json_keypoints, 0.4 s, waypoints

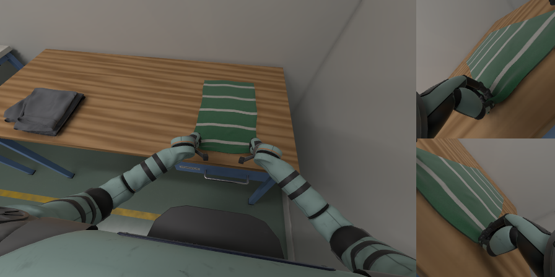R 461 -127 814, 9 0 -100, 100 3 9, 0, tips 14 41 100, 18 43 102, 4 48 103. L 455 119 814, 9 0 -100, -100 3 -9, 1, tips 16 -36 101, 22 -50 104, 3 -50 104. Base. Head 8 55. Camera 79 10 1470, 54 8 -84, 14 -99 0
{"right": {"points": [450.2, -127.8, 933.4, 450.8, -127.7, 813.0, 470.7, -127.0, 814.7], "thumb": [13.7, 40.6, 100.0], "index": [17.7, 43.4, 102.4], "middle": [3.9, 47.7, 103.2]}, "left": {"points": [444.6, 118.9, 933.8, 444.9, 119.2, 813.4, 465.7, 118.4, 815.3], "thumb": [16.4, -36.0, 101.2], "index": [21.9, -49.5, 104.5], "middle": [3.2, -49.5, 103.7]}, "base": [0.0, 0.0, 0.000], "head": [0.140, 0.962]}

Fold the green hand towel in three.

{"right": {"points": [453.5, -127.2, 932.7, 454.1, -127.1, 812.3, 474.0, -126.4, 814.1], "thumb": [16.4, 58.4, 90.4], "index": [16.6, 31.0, 96.3], "middle": [3.7, 39.2, 100.4]}, "left": {"points": [447.8, 119.2, 933.4, 448.5, 119.4, 813.0, 468.4, 118.7, 814.8], "thumb": [16.8, -58.5, 89.6], "index": [16.9, -32.9, 96.9], "middle": [4.3, -41.0, 100.2]}}
